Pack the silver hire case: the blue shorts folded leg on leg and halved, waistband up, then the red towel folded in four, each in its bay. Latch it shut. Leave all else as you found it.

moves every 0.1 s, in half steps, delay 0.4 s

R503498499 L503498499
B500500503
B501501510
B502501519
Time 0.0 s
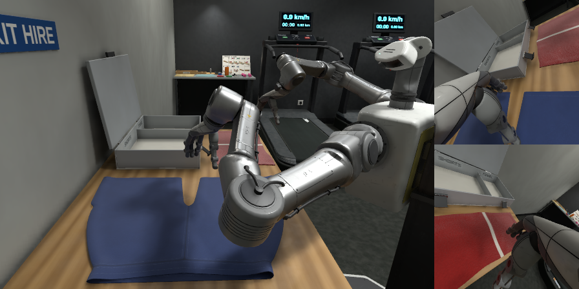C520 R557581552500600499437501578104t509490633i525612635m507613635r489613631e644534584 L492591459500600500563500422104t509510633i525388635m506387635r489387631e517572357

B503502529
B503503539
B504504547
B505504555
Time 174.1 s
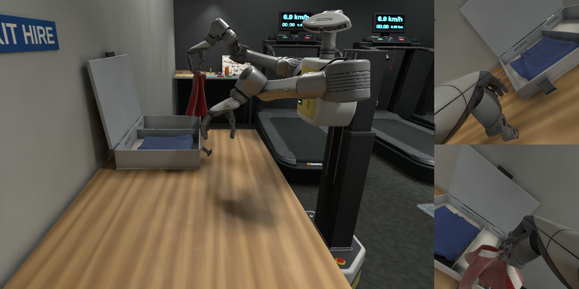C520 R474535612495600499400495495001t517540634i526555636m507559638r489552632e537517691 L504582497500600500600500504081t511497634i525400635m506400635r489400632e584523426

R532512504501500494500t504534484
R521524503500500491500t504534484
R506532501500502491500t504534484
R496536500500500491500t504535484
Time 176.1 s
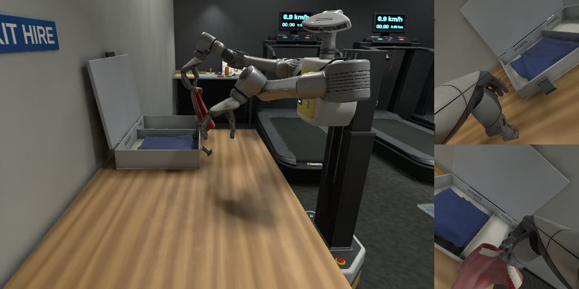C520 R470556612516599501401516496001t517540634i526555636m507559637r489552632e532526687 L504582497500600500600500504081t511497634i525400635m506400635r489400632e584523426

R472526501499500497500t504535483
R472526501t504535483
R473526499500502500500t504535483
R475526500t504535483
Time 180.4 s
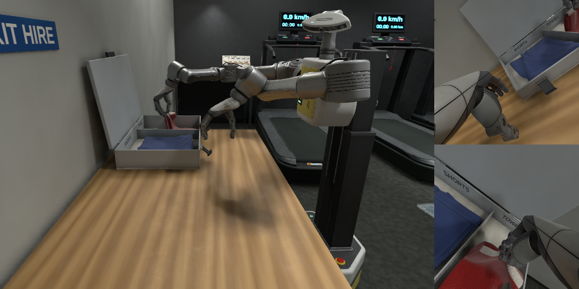C520 R434591610519598501402519495001t517539634i526555636m507559637r489552632e521543666 L504582497500600500600500504081t511497634i525400635m506400635r489400632e584523426

R496506500t504535483
R496506500t504535483
R495506502t504535483
R496506503t504535483
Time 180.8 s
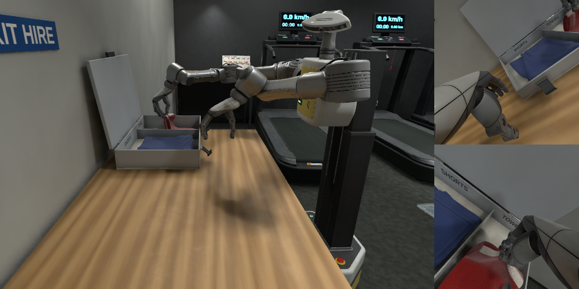C520 R433594610518598501402518495001t517540634i526555636m507559637r489552632e521544665 L504582497500600500600500504081t511497634i525400635m506400635r489400632e584523426

R496506503t504535483
R495506502t504535483
R495506502t504535483
R496506500501500503500t504535483
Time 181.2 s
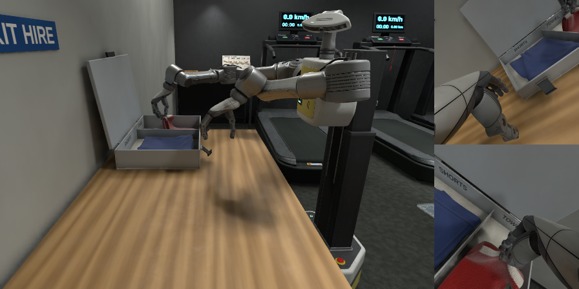C520 R431595610518598501402518495001t517540634i526555636m507559637r489552632e520545663 L504582497500600500600500504081t511497634i525400635m506400635r489400632e584523426

R495506502t504535483
R495506502t504535483
R495506502499500502500t504535483
R495506502t504535483
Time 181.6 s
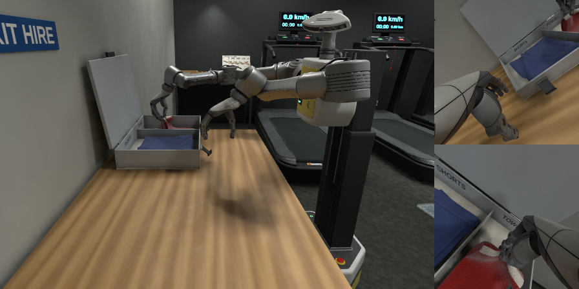C520 R430597610518598501402518495001t517540634i526555636m507559637r489552632e520546661 L504582497500600500600500504081t511497634i525400635m506400635r489400632e584523426

R496506503501500503500t504535483
R497506501500500504500t504535483
R496506500t504535483
R496506500t504535483
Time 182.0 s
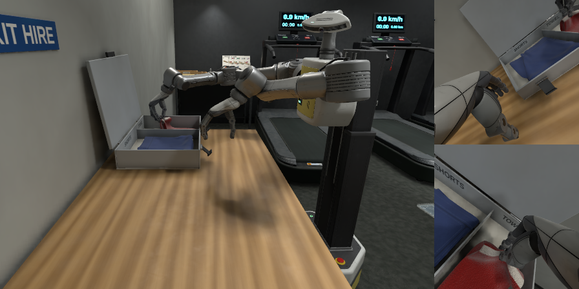C520 R428599610517599501402517495001t517540634i526555636m507559637r489552632e520547660 L504582497500600500600500504081t511497634i525400635m506400635r489400632e584523426

R496506500501500503500t504535483
R495506502t504535483
R496506503498500503500t504535483
R496506503t504535483
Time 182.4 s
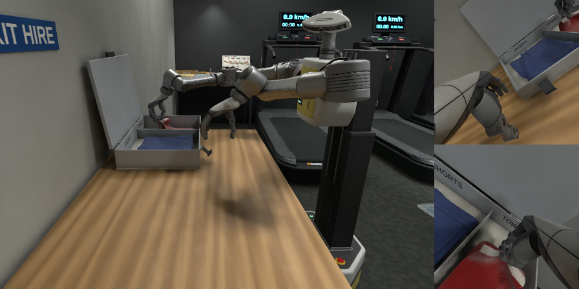C520 R426601609515599501401515495001t517540634i526555636m507559637r489552632e520548659 L504582497500600500600500504081t511497634i525400635m506400635r489400632e584523426

R496506503501500503500t504535483
R495508502501500503500t504535483
R495508502t504535483
R497508501500500504500t504535483
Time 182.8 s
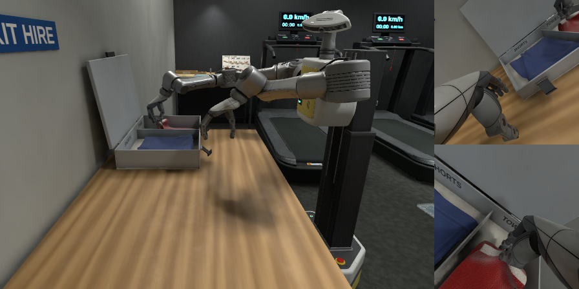C520 R425603609513599501401513495001t517540634i526555636m507559637r489552632e519549658 L504582497500600500600500504081t511497634i525400635m506400635r489400632e584523426

R497506501t504535483
R496506503t504535483
R495506502499500502500t504535484
R496506503500502504500t504535484
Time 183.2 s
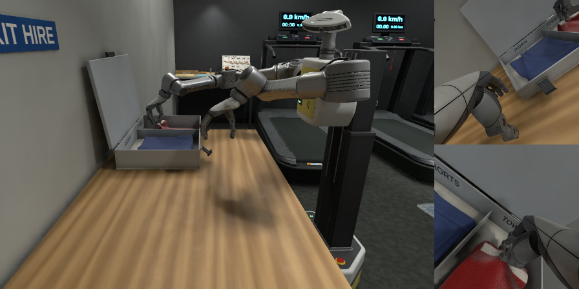C520 R423604609512599501401512495001t517540634i526555636m507559637r489552632e519550657 L504582497500600500600500504081t511497634i525400635m506400635r489400632e584523426

R497506501t504535483
R497508501t504535483
R497508501501500503500t504535484
R497508501500500504500t504535484
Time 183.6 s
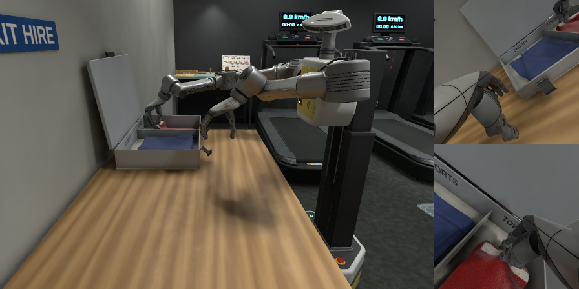C520 R421607609510600501401510495001t517540634i526555636m507559637r489552632e519552656 L504582497500600500600500504081t511497634i525400635m506400635r489400632e584523426

R496508503t504535484
R496508503499500502500t504535484
R497508501499500502500t504535484
R499508502500500504500t504535484
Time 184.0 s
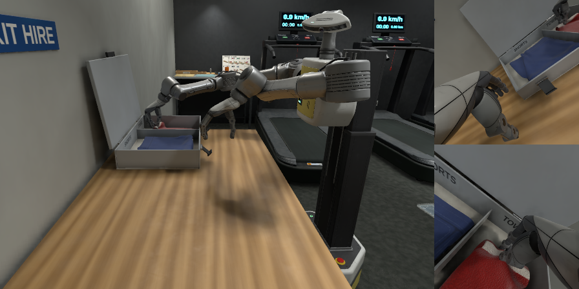C520 R420609609508600501400508496001t517540634i526555636m507559637r489552632e519553655 L504582497500600500600500504081t511497634i525400635m506400635r489400632e584523426

R499508502t504534484e499502493
R499506502t504534484
Rt504534484
Rt504534484
